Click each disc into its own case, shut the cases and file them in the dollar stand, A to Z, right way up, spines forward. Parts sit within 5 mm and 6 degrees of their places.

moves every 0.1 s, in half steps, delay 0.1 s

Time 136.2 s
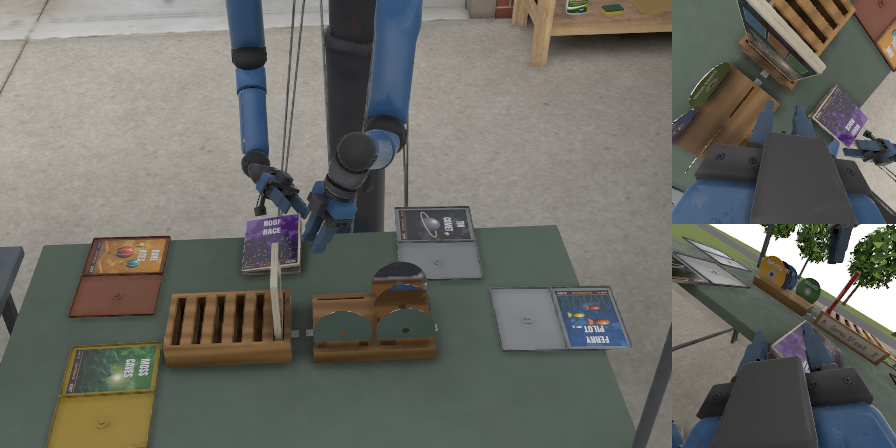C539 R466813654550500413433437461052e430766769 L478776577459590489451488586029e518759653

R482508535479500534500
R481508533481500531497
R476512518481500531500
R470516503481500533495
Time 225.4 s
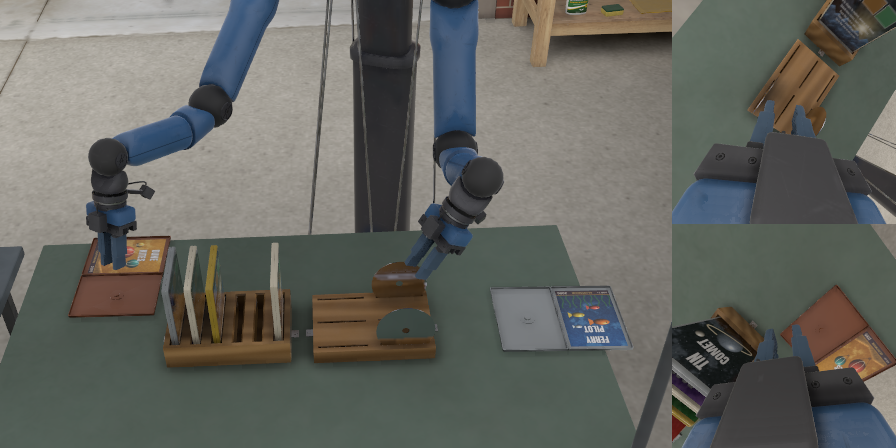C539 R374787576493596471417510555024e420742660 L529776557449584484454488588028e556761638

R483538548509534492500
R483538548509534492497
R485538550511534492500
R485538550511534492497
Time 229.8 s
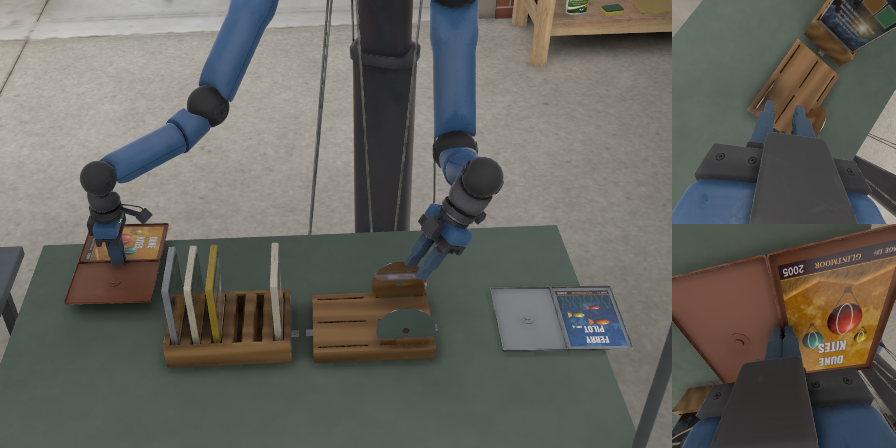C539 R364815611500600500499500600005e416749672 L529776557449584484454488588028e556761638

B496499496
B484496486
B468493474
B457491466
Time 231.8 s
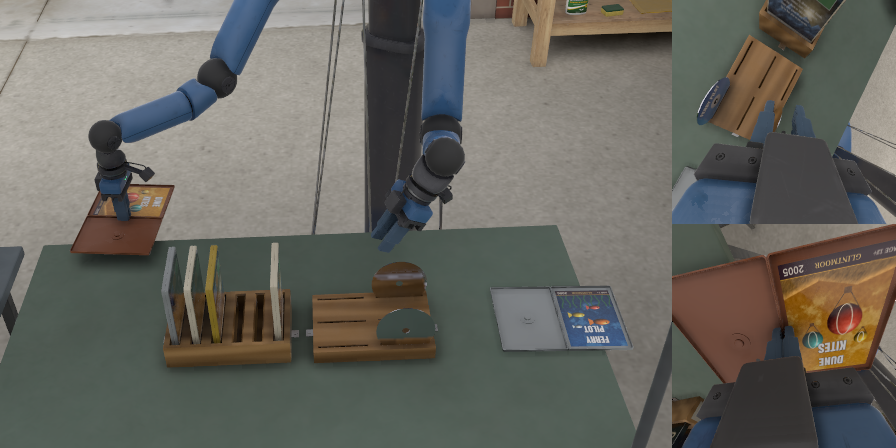C539 R361815652500600500503500600005e417750708 L512776578447584491466488593028e550761656

R582502473500464500500 L509500501498502501500
R581504471500464500500 L538512500495510504500
R582502473500462500500 L568522501492518509500
R583500477500462500500 L582528505491522511500
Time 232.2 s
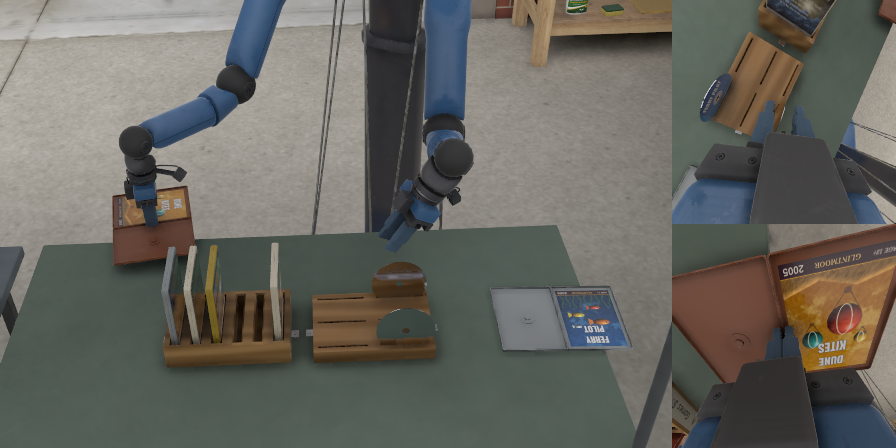C539 R379816646500600500475500597005e428756709 L518778579445583492471490595028e552761657

R584498481500464500500 L583532509489522512500
R584498481500464500500 L570546513487522513500
R584498481501464497500 L551560515489522512500
R582498481501464497500 L523560511492518507500
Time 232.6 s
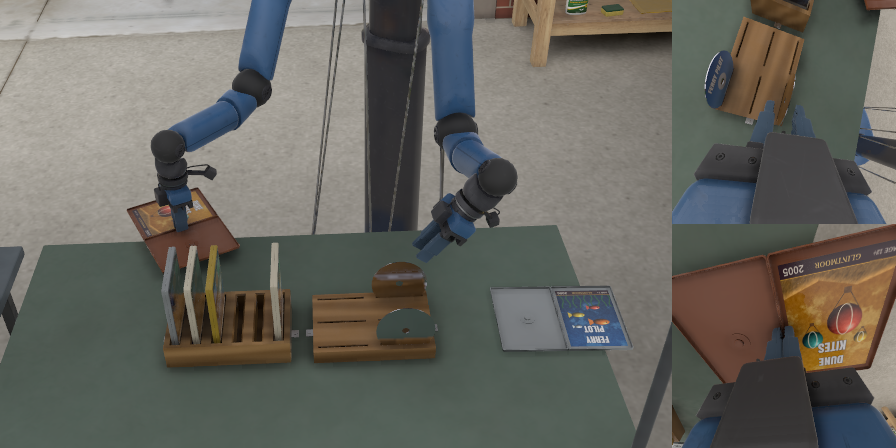C539 R398816642499600500449500586005e437760711 L534787581436577495488496599028e559762660

R582498481500462500500 L496552506493512504500
R583498483500462500500 L478542503497506503500
R584496485499464498500 L475532502498502501472
R584496487499464498500 L484518501
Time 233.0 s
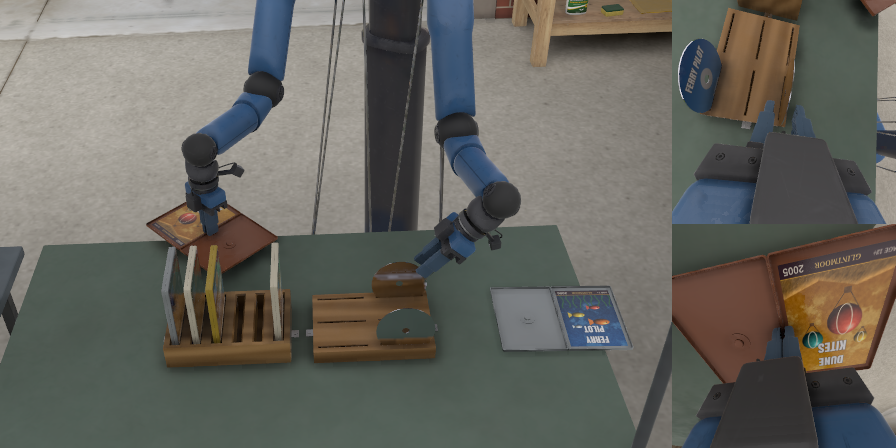C539 R416815638499600500426499568005e445762712 L533798582433574498496500600028e560763662

R585498489500464500500
R582496488500464500500
R580496488499462498500
R579500491499462498500
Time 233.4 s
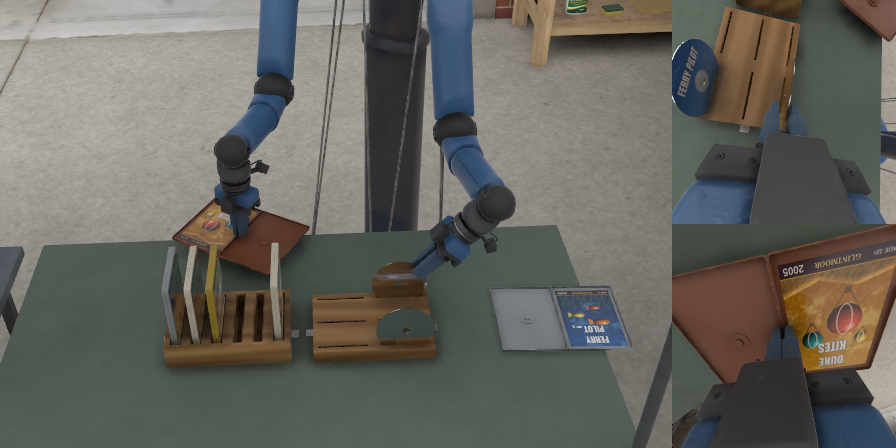C539 R435815635499600500411499545005e451763713 L532799582433574497496500600008e559763663

R578502493500464500500
R572504495500464500500
R566510495499464498500
R558520498499464498500
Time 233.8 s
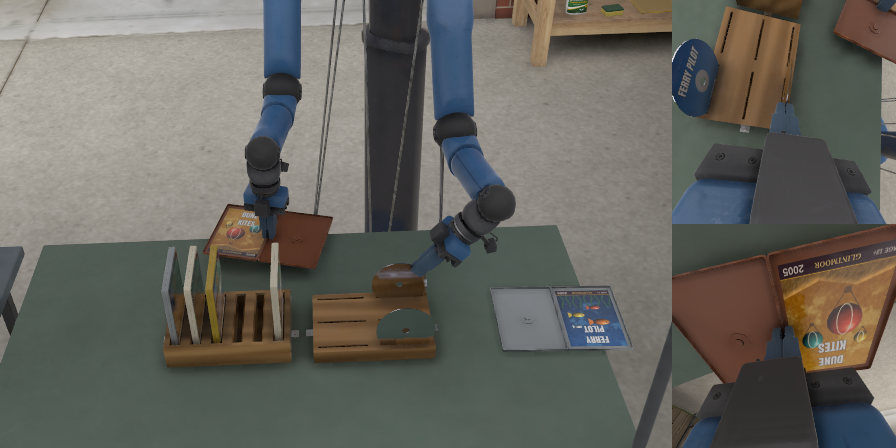C539 R451816634499600500402499518005e456764713 L532799582433574497496500600000e559763663

R548528499500466500500 L500494500
R527534499500476500500 L501468502498500501500
R509538501500490500517 L499442504492500501500
R503524501 L496440508485498501500
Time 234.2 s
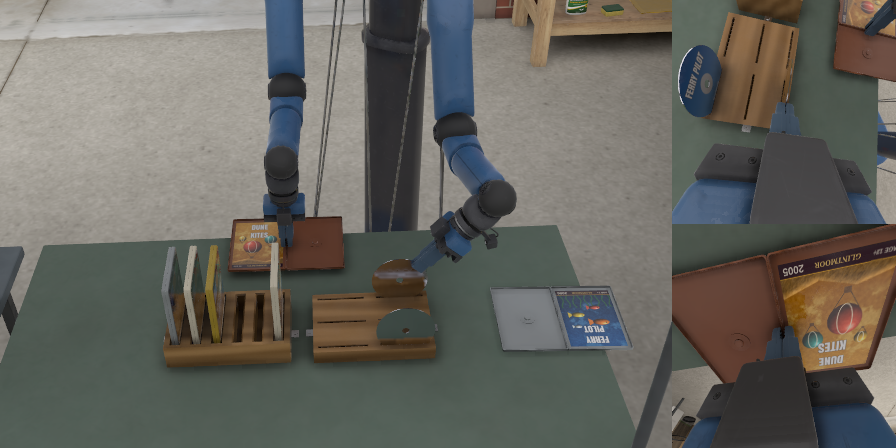C539 R459823633500600500400500497005e459764713 L532795582433574496496502600000e559764663

L492450513484492501500
L482468521497482505500
L470484523512476511500
L459496524519472513500
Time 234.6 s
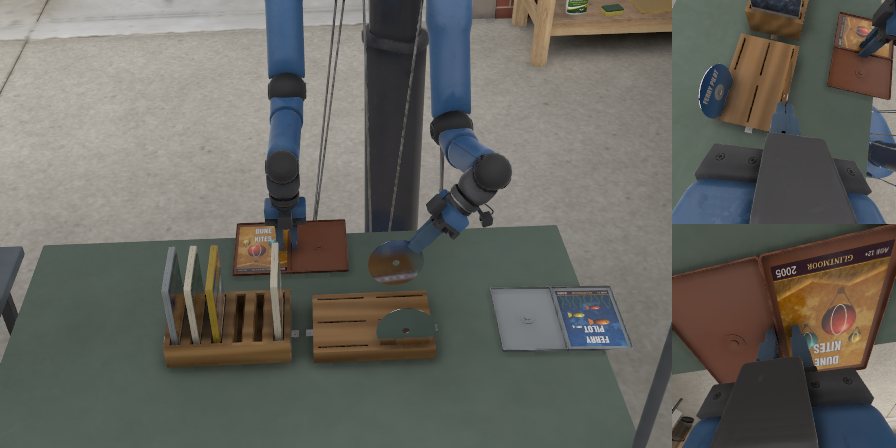C539 R460825633500600500400500496022e459764713 L529785586432572485486507599000e558766669

L454502528521472512500
L451506531521472512500
L450508533521472512500
L450510533521472514500
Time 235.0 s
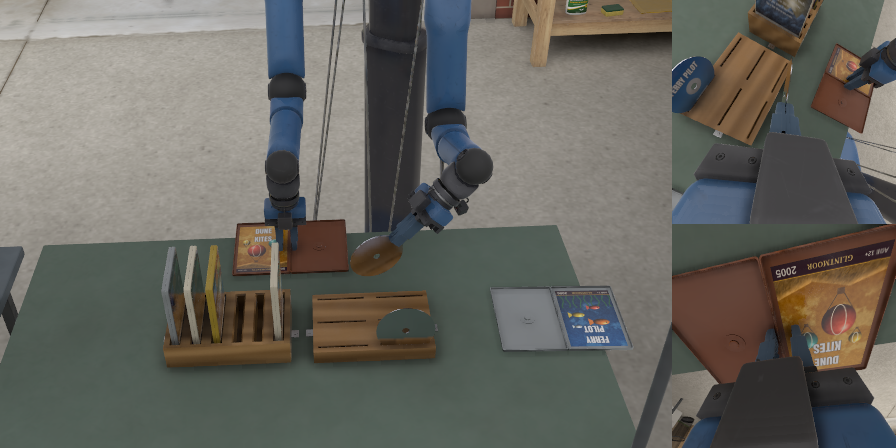C539 R460825633500600500400500497022e459764713 L518786592430569481465490593000e555768678

R500496500498500501500 L450512533521472514500
R498478494492502503500 L451512535521472512500
R494460487483508506500 L451510537521472512500
R491464480476512510500 L451510537521472514500
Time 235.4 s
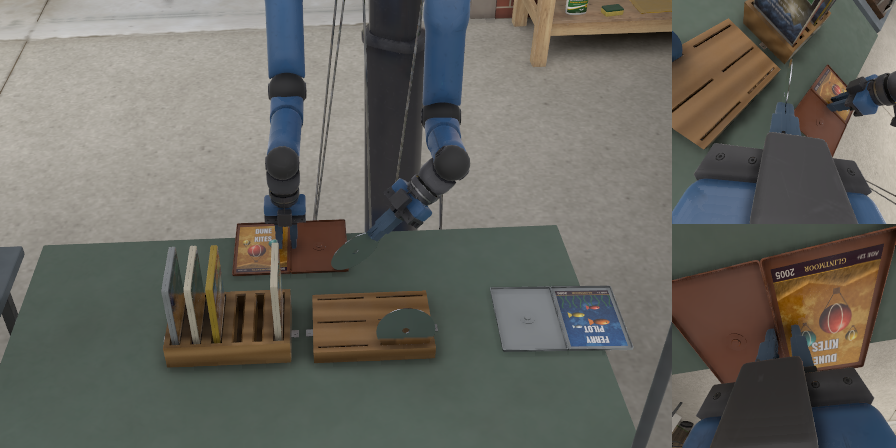C539 R459821632498600496400498498022e459764714 L507789599428565477448471580000e554770689

R488480477470514512500 L454512538521472514500
R484488471466514513500 L456512540521472514500
R482490472466514513503 L456510540521472514500
R480492473466516513500 L458510539521472514500
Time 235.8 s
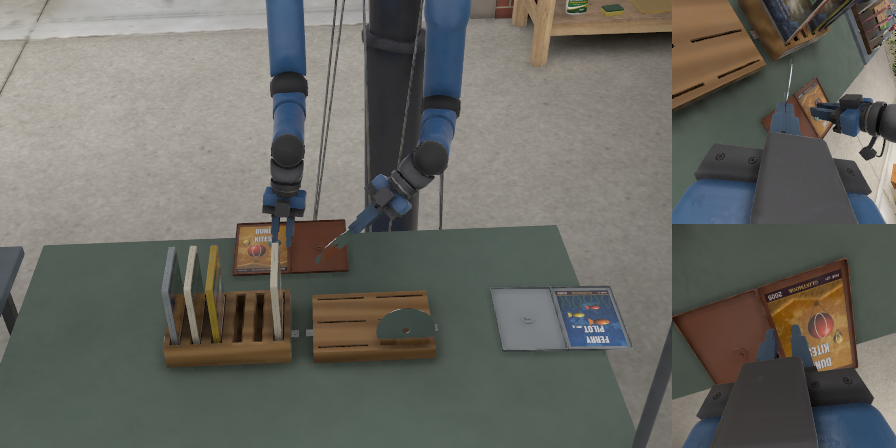C539 R456817627488596474401490510022e460766721 L497792608427562471436453562000e555770701

R477494474466516511504 L463512540521474514500
R475494477466514511500 L467512540521474514500
R472494478466514511507 L470514544521474514500
R468494479466514511500 L473514545522474516500
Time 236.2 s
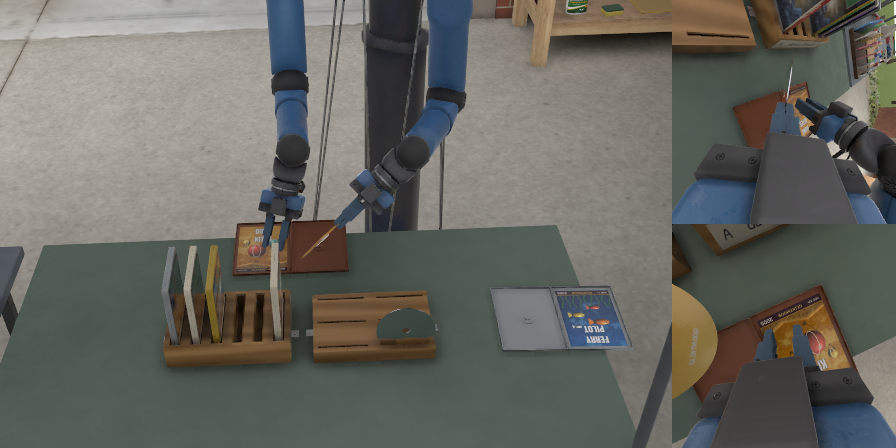C539 R451815621475585453404486524029e460768728 L489794617427560466432438539000e559769710

R465494482466512511500 L476514544522474516500
R461490483466512511500 L482516542522474516500
R455488485465512509505 L487518542521474518500
R449484485463510510500 L490518541521474518500
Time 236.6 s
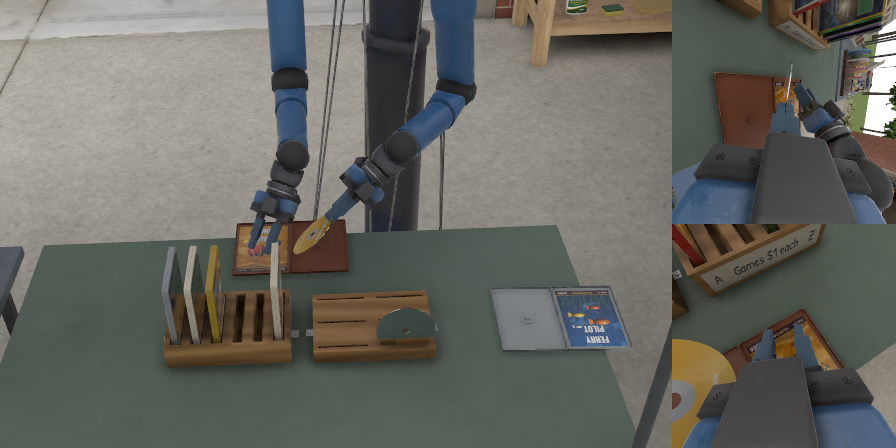C539 R443814617464568436408486537034e459769734 L484798626427557461435426514000e566766717

R440482490463508508503 L494520540521476518500
R432474491462506506500 L497524537521478520500
R422468494464506506504 L501526534521478520500
R413460497463504504500 L502530527521478520500
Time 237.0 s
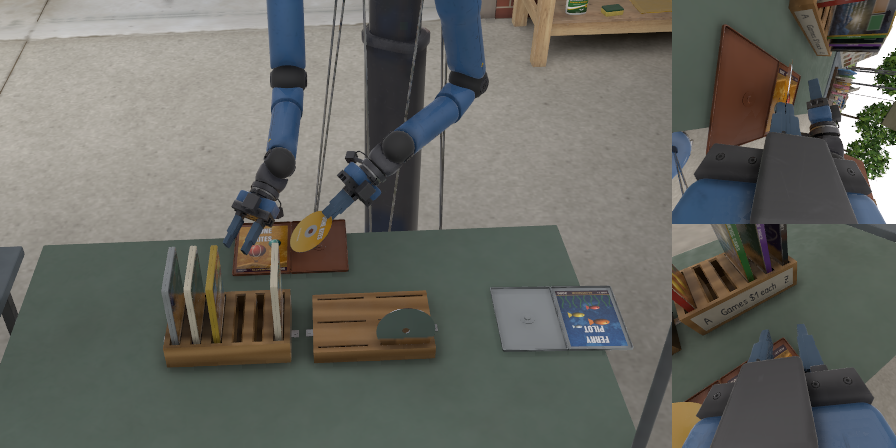C539 R429809615457545422411493546041e458770739 L483803635427553457446416490000e574763722

R410458500465500501500 L504532520521480518500
R442474502477498501500 L504520511513486513500
R482490502
L501500502
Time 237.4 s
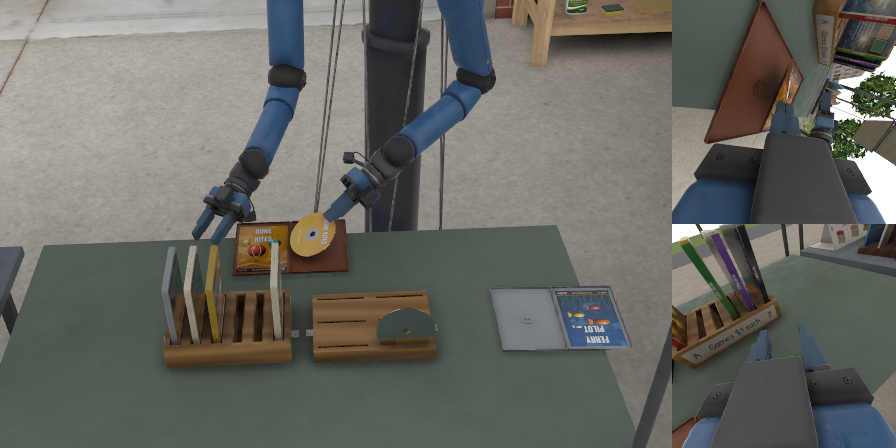C539 R414803615456528415411502546041e457770741 L484808638427550454458413473000e579762724

hold
hold
hold
R509488535487494492500 L504510501501502497500
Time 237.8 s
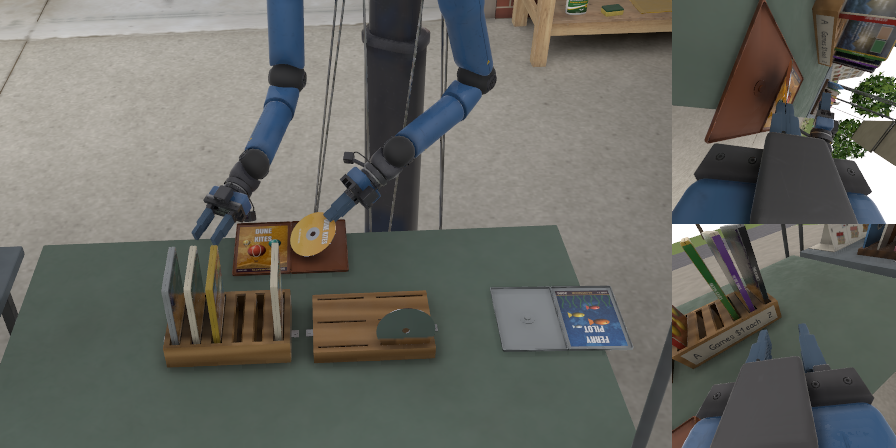C539 R414802615456528415411502546041e457770741 L484808638427550454458413474000e579762724

R521480571474488485503 L509520501503502497514
R524490585469484483500 L508514504
R523506577470480480505
R521526569472478480500
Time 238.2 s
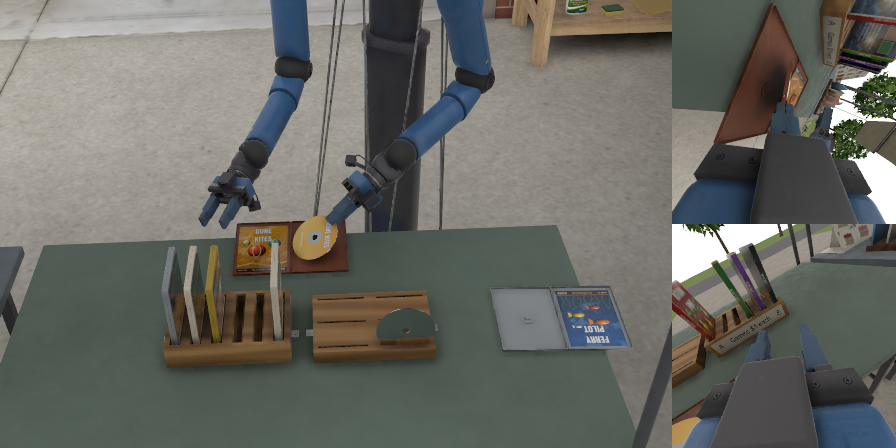C539 R418801628467517407409519536046e461769754 L485811639427551455457414473000e578762724

R516540560475478481503
R513548553479478480500
R512550551480476477500
R511546551486472475500
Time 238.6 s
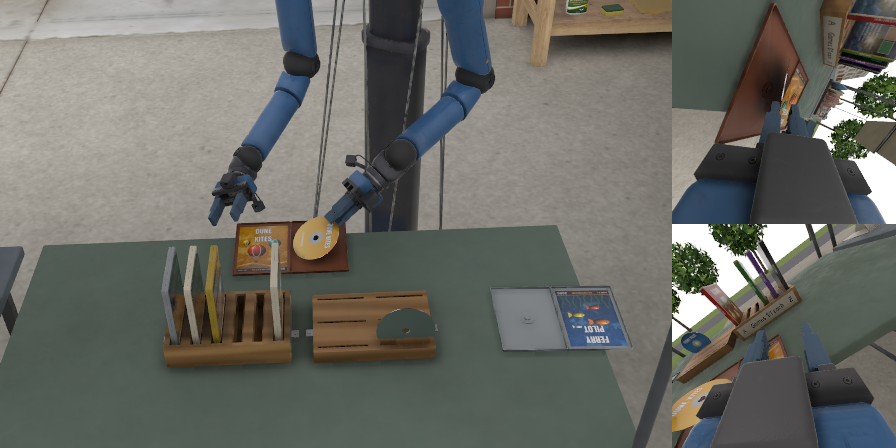C539 R422810641485504401409538515049e466768760 L485811639427551455457414473014e578762725

R506538551490470476503
R506532549496470476500
R507528546501470477500 L500502500
R510524543505468475500 L505518503
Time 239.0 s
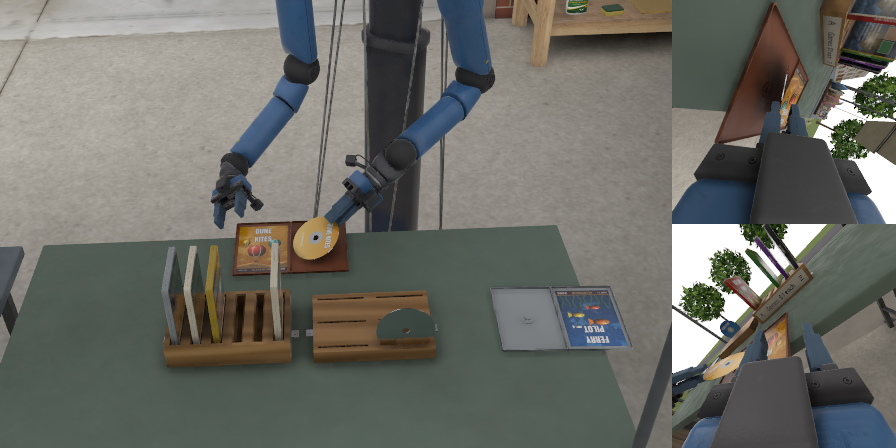C539 R423818653507498400417555493052e466769754 L485811639427551455457414473014e578762724

R513522540507468477500 L510532505
R517520532508468479500 L511540507
R519516525508468480500 L511538507
R524510515510466480500 L513522508
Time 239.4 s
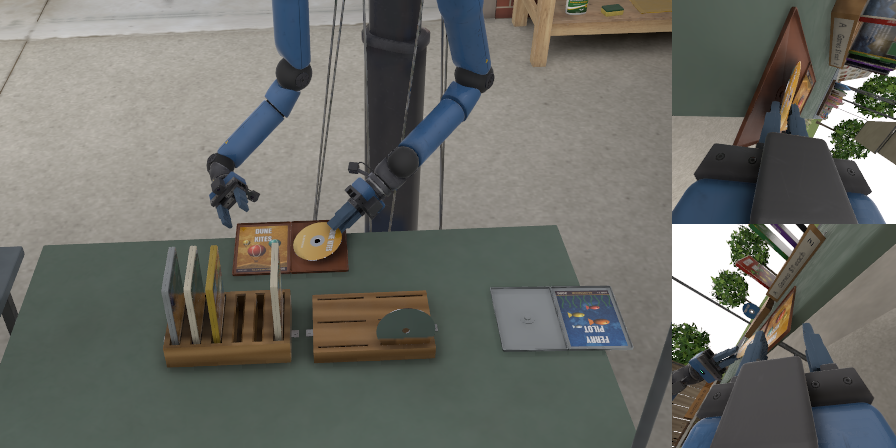C539 R427823661530500405431569478052e461770748 L487818640427551455457414473014e578762725

R527506506511468482500 L518506511
R529502486506476487500 L519500513
R531500467504486492500 L518496511501500497500
R531498452 L516484499508504491500
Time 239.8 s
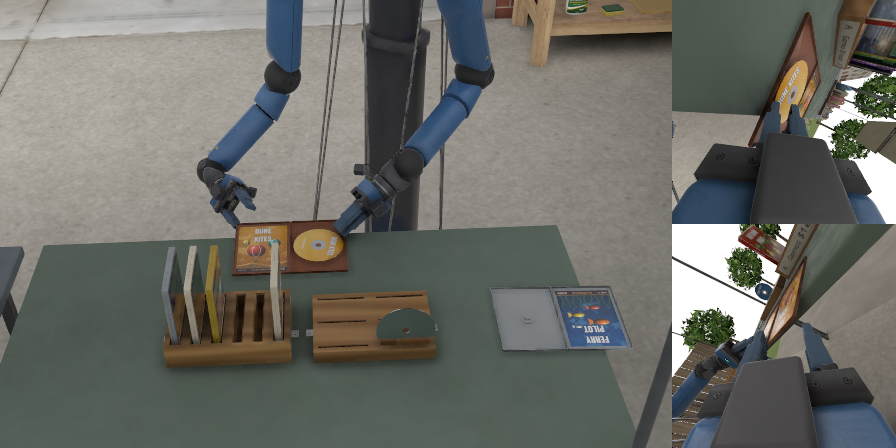C539 R432824660548500412445578470052e454770744 L491820642427551455456414473014e578760728

R530498450 L513474487513508483504
R519500468500500500500 L507480477518508477500
L501492472520506472507
L493500471520504470500
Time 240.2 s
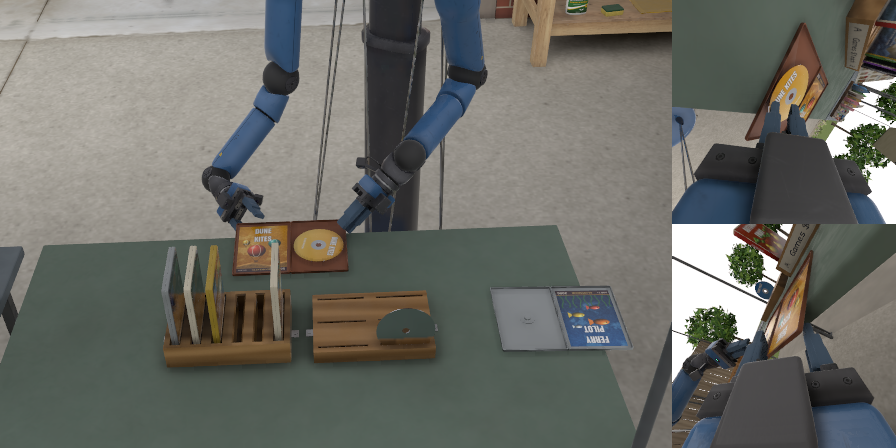C539 R438824652550501413447579470052e453770742 L493816639433565465444424467014e574761728

L487504473520504470503
L480504479520502470500
L475504483519500468500
L473506488517500467500
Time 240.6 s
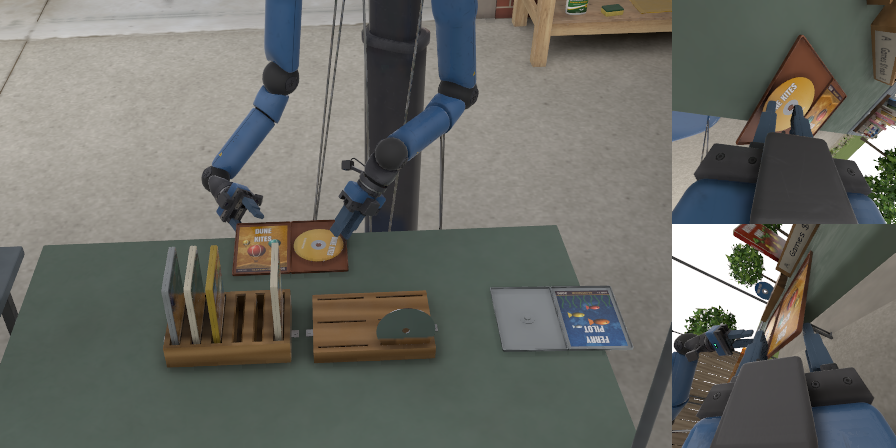C539 R437824652550501413447579470052e453770742 L490817634449583477428445458024e567767714

L472506490517500469500
L472504497517498469500
L471504501517498467503
L473506502515498468500
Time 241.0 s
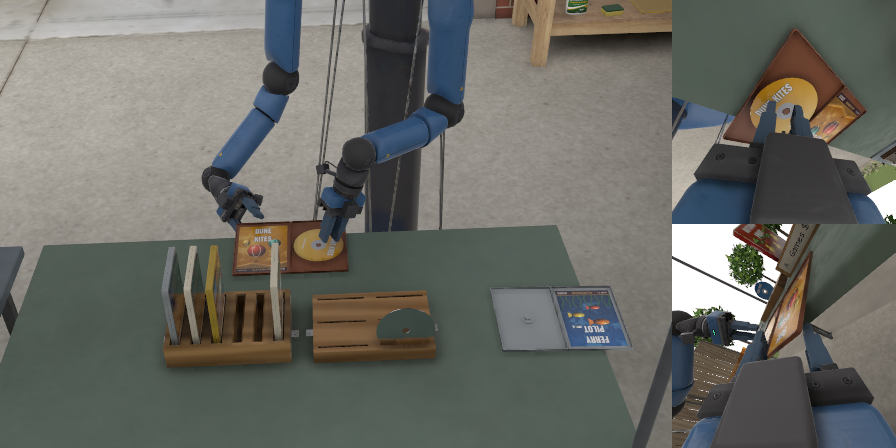C539 R437824652550501413446579470052e453770742 L483818632472595488418469452024e557770699

L477508506515496468500
L482512508515496470500
L488516508512498473500
L494522506507498483500
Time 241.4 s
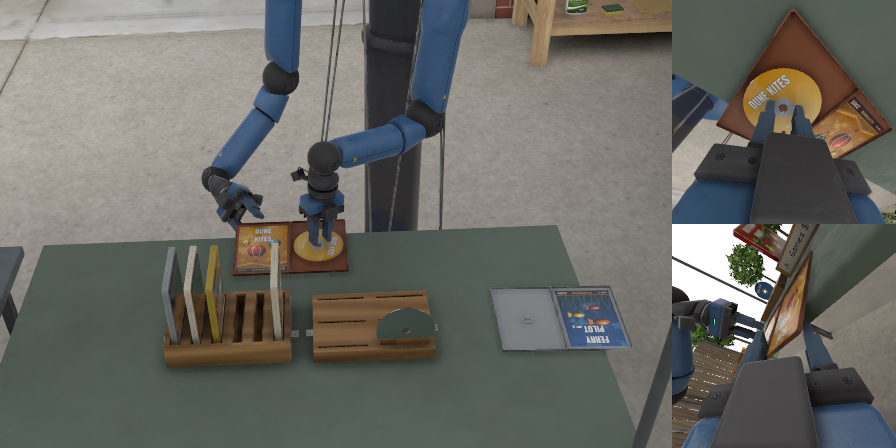C539 R437824652550501413446579470052e453770742 L479820633495600498415495447027e544769687

L499524503
L501516502
hold
hold
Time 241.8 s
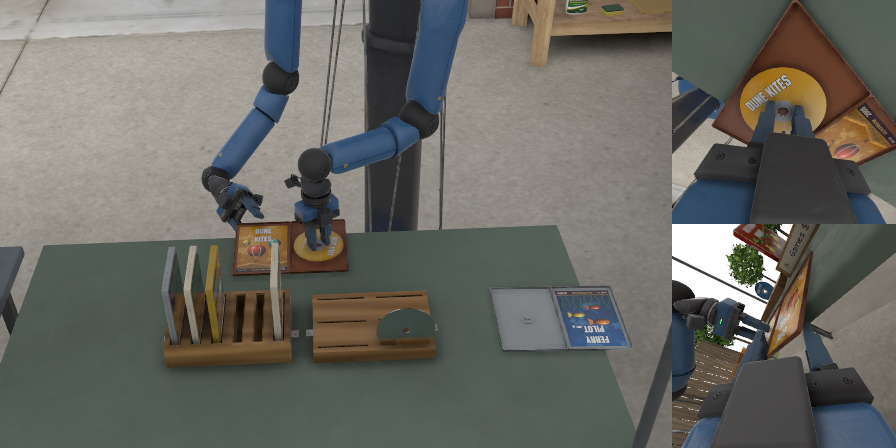C539 R438824652550501413446579470052e453770742 L478824634500600500415500447027e540768684

hold
L503512501
L503522501
L503530501
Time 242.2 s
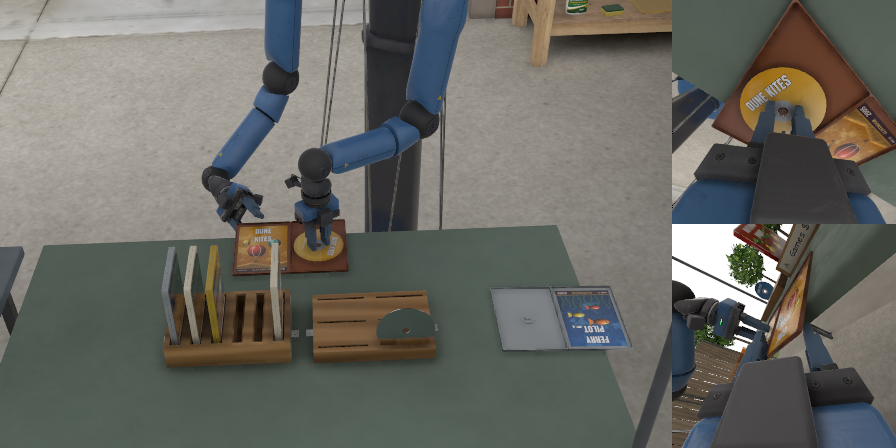C539 R438824652550501413446579470052e453769741 L478824634500600500415500447027e540768684

L503536501
L501536502
hold
hold
R501468496492500513500 L504490501
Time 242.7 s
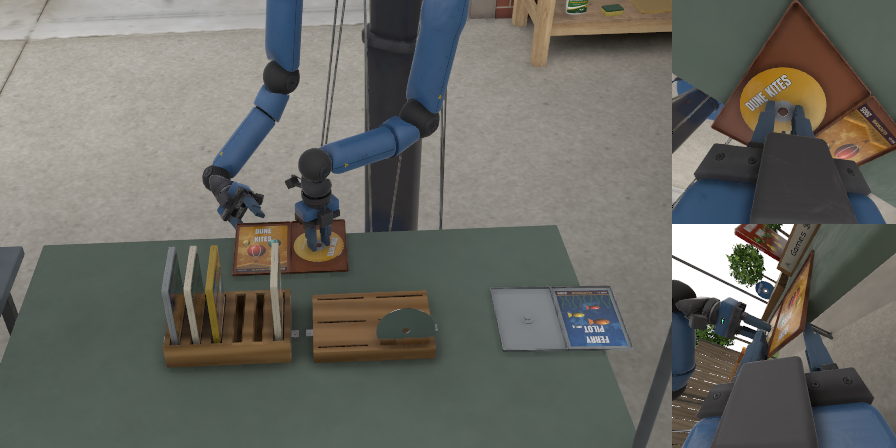C539 R438824653550500413446579470052e453769741 L478824634500600499415500447027e540768684

R505432496484500528500 L513446500501502504500
R521420499482500533500 L532416494495502510500
R535422505480500534500 L558412498490500514500
R549430507480500534500 L575420498490500514500
